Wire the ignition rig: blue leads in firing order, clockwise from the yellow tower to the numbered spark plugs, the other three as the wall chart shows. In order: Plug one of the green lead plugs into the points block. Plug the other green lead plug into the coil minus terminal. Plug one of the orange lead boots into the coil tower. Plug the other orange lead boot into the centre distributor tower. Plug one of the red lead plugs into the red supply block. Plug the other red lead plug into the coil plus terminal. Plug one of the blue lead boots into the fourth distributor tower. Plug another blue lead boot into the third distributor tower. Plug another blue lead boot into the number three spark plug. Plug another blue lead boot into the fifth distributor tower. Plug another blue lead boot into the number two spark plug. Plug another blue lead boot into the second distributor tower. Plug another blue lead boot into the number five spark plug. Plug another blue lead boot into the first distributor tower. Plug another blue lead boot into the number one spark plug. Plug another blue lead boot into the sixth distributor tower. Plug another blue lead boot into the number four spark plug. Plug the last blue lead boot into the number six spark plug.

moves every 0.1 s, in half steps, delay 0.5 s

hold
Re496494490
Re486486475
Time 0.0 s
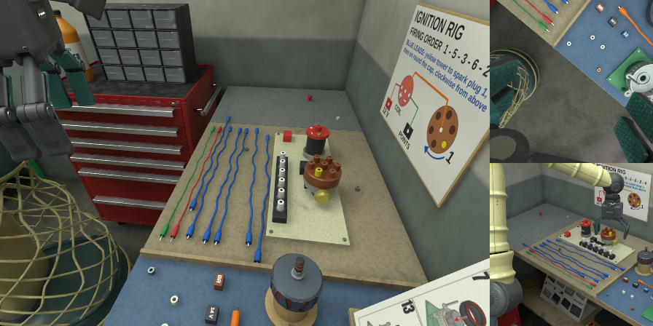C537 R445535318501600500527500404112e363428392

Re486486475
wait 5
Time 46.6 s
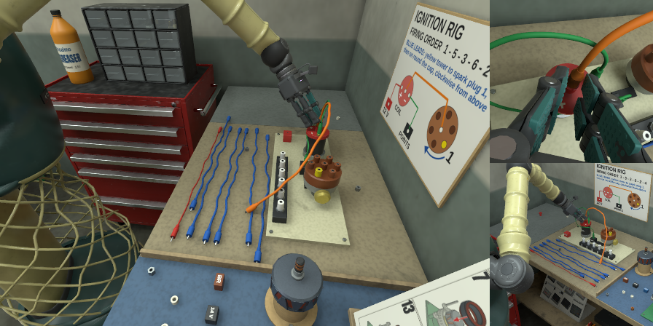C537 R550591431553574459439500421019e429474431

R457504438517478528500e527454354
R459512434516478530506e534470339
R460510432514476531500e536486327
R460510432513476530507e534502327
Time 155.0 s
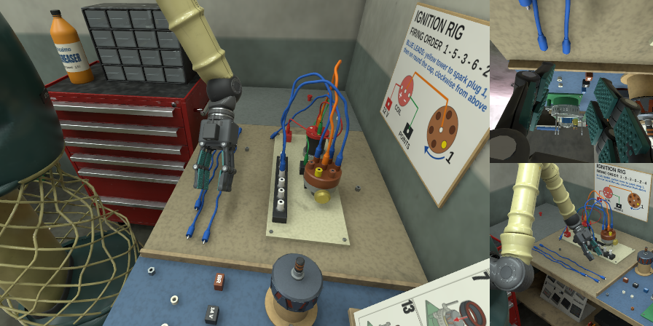C537 R479598361490569428594484471049e426453404

R497508497
R497502500500500500500
hold
hold
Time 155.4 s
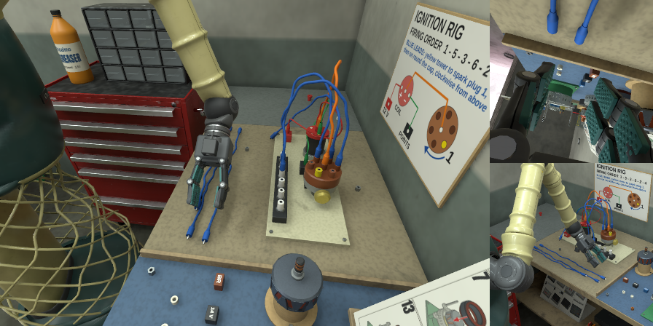C537 R476603352488559420599499485049e432460405

R499514493500500500472
R496530487
R494540483
R496542484500502497500
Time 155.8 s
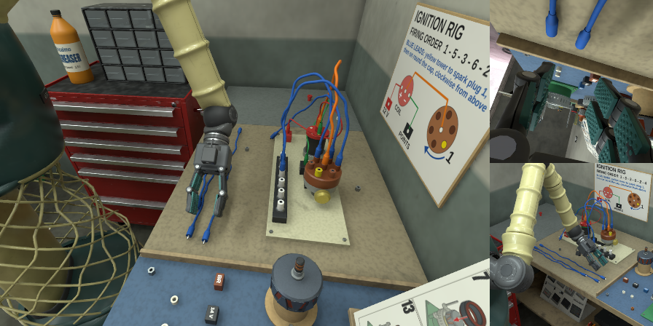C537 R475606350488558419599500486049e434463406

R496534490
R497526497
R500524500
R500522500
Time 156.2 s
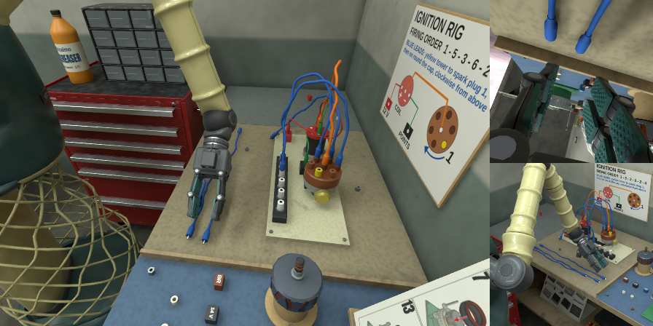C537 R475610349488558419599500486030e436466407

R500514500
hold
hold
R500500500500500500479
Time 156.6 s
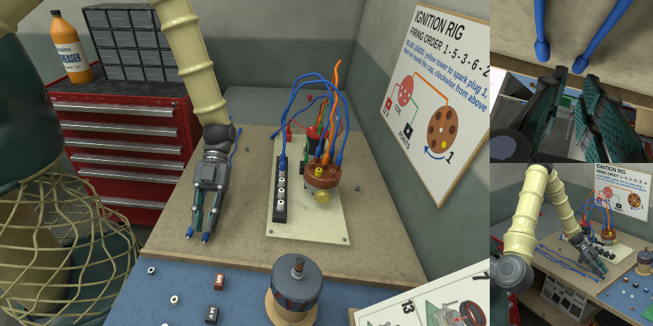C537 R474617347488558419599499485021e440472408

hold
hold
hold
hold
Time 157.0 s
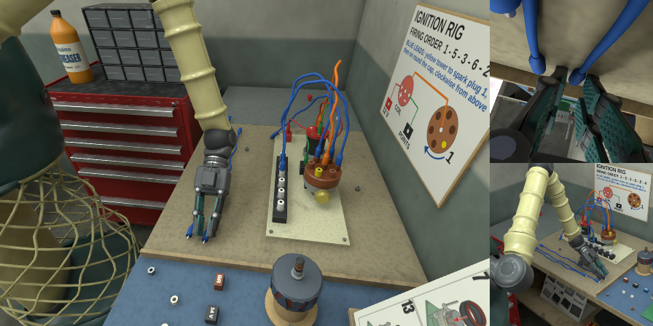C537 R474620347488558419599499485021e442475409

hold
R499476501e490478487
R500452503503502500500
R503432506514508497500
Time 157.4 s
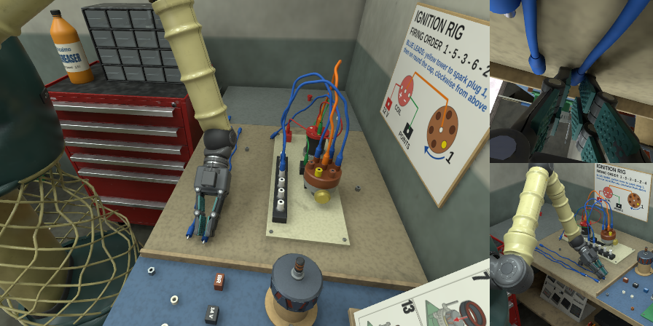C537 R474620347488558419599499485013e442475409

R504424510524516496500
R507430513530520493500
R510444516530522493500
R513454518530522493500
R516462521531522491500
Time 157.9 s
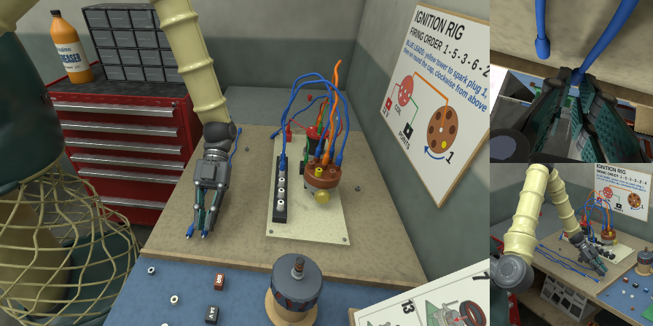C537 R475614347488559420599499484013e440470407

R521468524531522489500
R530476530531522486500
R540484537531520486500e489488410
R548490540533516484500e496498414
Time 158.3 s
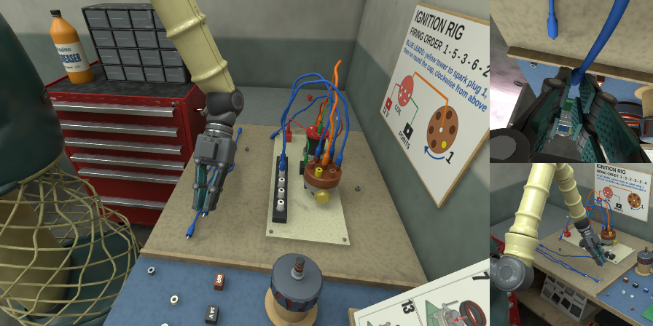C537 R477600350481575437595499470013e431452386

R558498544532514482500e501506425
R564504549531512480500e508516432
R572510555531510480500e517524438
R579514556532510479500
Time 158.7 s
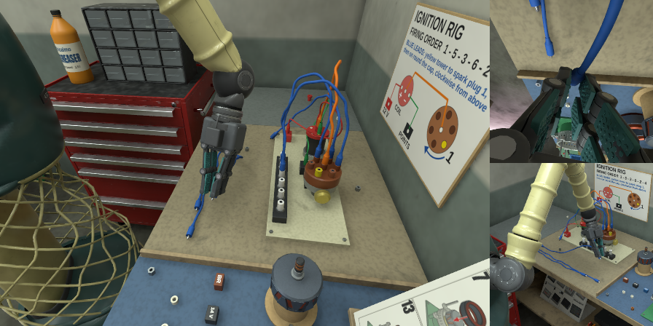C537 R482593356480589459589499455013e426444366

R579510551534510477500
R575502544532510476500
R569490535532510476500
R565480525530510476500
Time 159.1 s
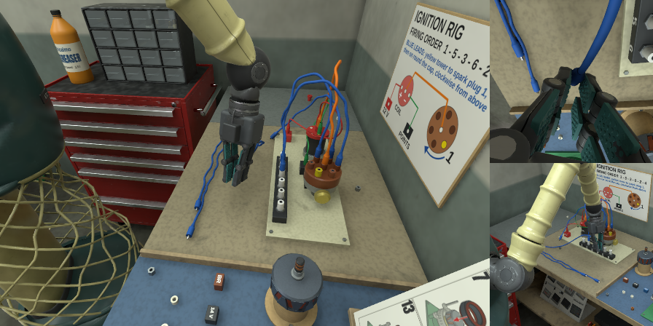C537 R495593366489598482584500446013e426445350

R562464514530512476500
R554452503530514476500
R548440491530514473500
R547434487527514473500
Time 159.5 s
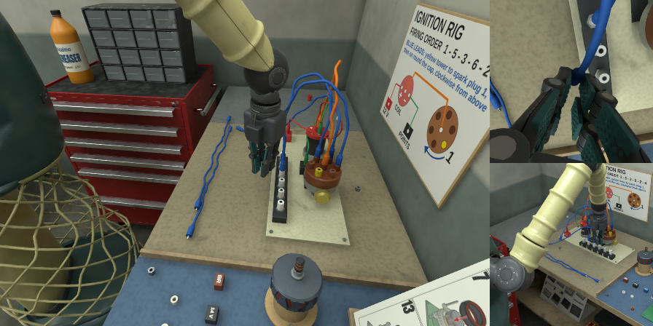C537 R511594376504600506580500440013e431452339

R552444493525514475500
R555466504524512476500
R542498508516508484500
R523520508506504492500
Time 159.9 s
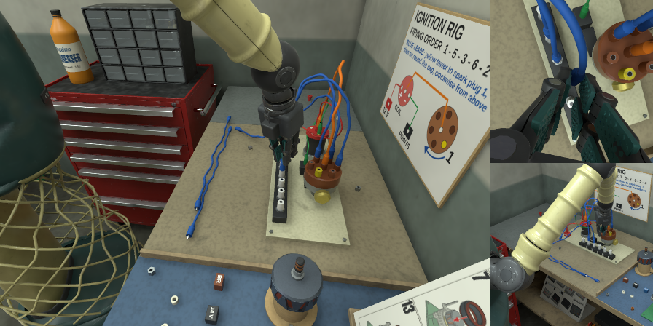C537 R524586378522594525574501433013e429455324

R507518507501502496500
hold
hold
hold
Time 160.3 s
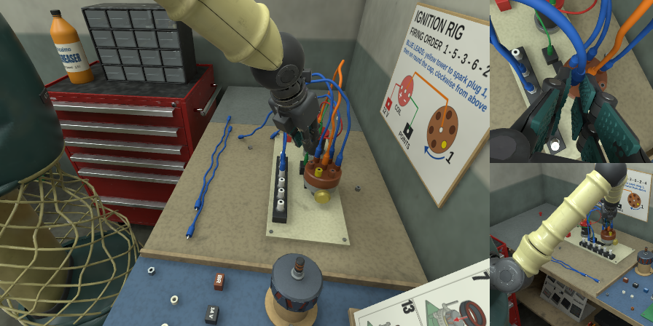C537 R535576377541583538568501427013e424458310

hold
hold
hold
R499502501
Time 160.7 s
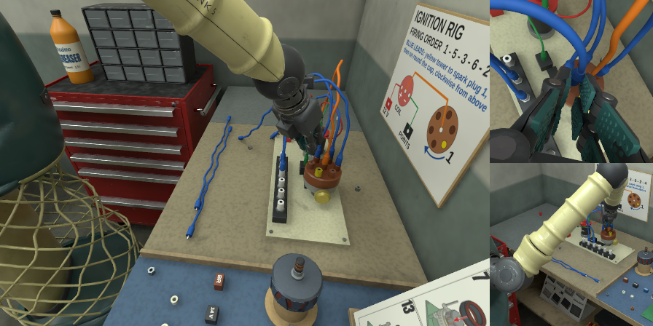C537 R537578378543581539567500426013e427461310

R499522501501500501500
R500542503
R500550503
R499546501
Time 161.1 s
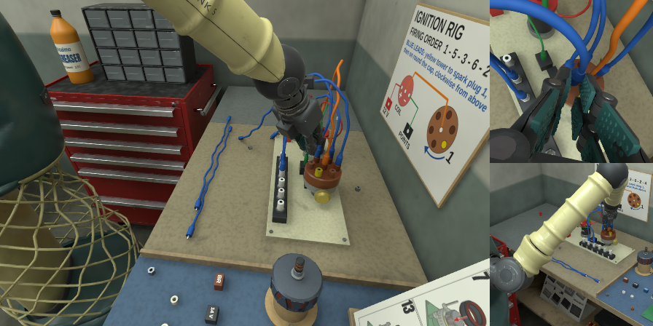C537 R537579378543581539567500426013e427461310

R497534503
R497524503
R499520501
R500522503
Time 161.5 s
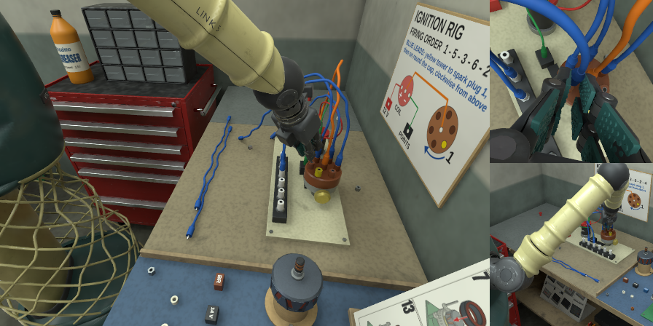C537 R537585378543581539567501426013e429463309

R500526503
R501530504
R503528506
hold
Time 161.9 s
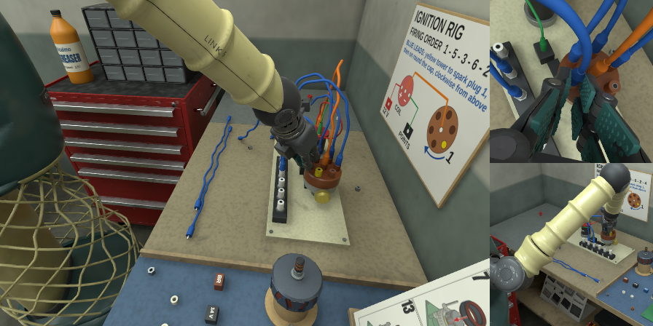C537 R537592378543581539567501426013e432467310

hold
hold
R501510504
R500498503
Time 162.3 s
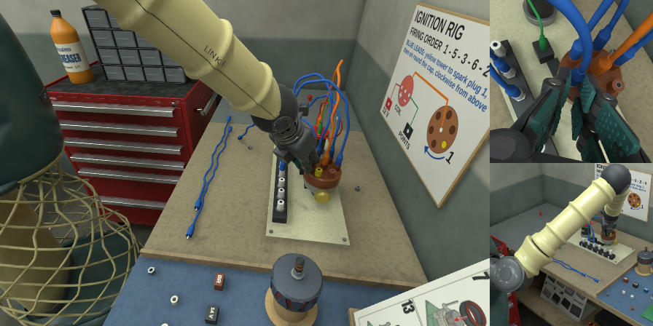C537 R537594378545580540567500426013e434469309

R499496504
R499498501
hold
hold
R500498503500500500510
